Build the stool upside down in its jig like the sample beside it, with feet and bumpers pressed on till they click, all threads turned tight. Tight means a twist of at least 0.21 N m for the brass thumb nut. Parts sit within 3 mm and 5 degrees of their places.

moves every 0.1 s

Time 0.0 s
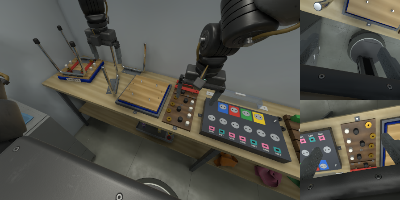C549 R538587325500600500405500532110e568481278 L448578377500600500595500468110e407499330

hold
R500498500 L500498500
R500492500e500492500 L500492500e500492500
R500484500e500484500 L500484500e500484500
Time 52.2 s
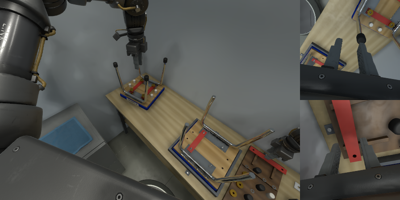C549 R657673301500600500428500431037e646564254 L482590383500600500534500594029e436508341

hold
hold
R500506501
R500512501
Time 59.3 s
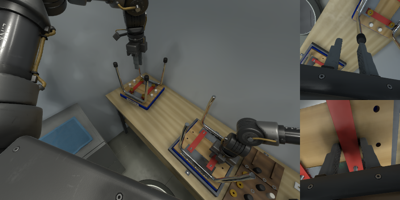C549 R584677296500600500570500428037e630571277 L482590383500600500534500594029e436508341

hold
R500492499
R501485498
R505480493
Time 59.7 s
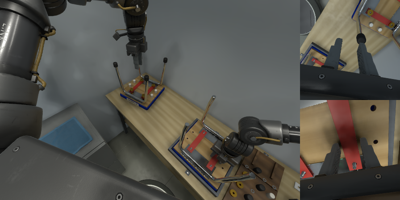C549 R585674296500600500570500428037e631569277 L482590383500600500534500594029e436508341

R511482484500501500489e513485487
R522489474e521489474
R531497467e527492463
R537503464e530502450
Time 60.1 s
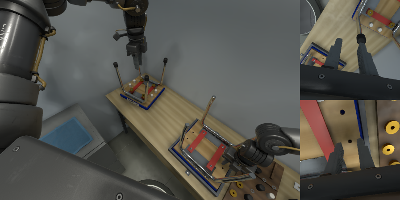C549 R595670284500600500569500428026e639565267 L482590383500600500534500594029e436508341

R541505464e530506440
R543506464
R542505466
R540505468
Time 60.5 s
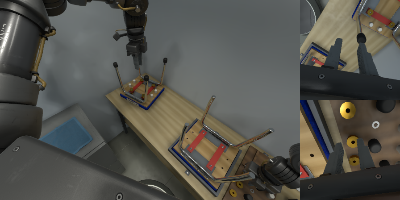C549 R612672270500600500569500428026e650566242 L482590383500600500534500594029e436508342

R536505472
R527507479
R516508487
R507506495
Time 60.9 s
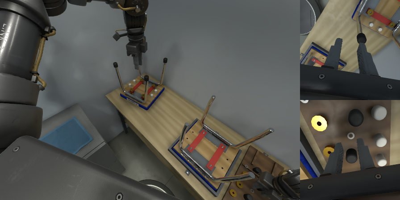C549 R622675262500600500569500428026e653565227 L482590383500600500534500594029e435508342

hold
hold
hold
hold
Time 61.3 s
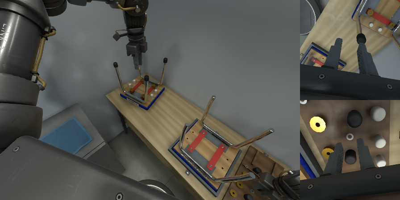C549 R623675262500600500569500428026e654565227 L482590383500600500534500594029e436508341

R500505500
R500511500
R500516500
R500517500
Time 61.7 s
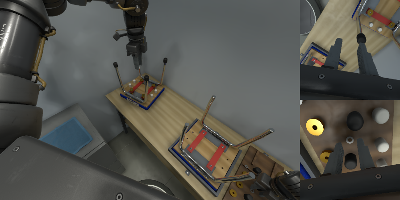C549 R623680262500600500569500428026e653567228 L482590383500600500534500594029e436508341

R499516500
R499514500
R500510499
R500506500500500501500
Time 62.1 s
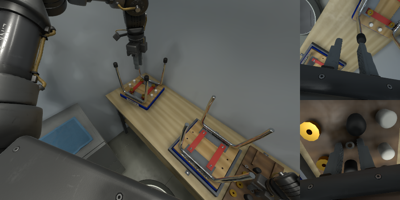C549 R622685262500600500569500428026e652571230 L482590383500600500534500594029e436508342

hold
hold
R500501500500500500486
hold
hold
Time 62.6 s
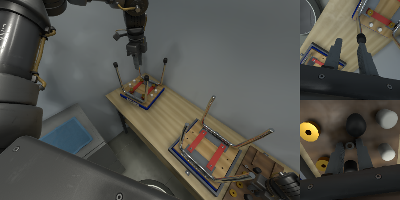C549 R623686262500600500569500428015e652571230 L482590383500600500534500594029e436508342

hold
hold
hold
R500493500
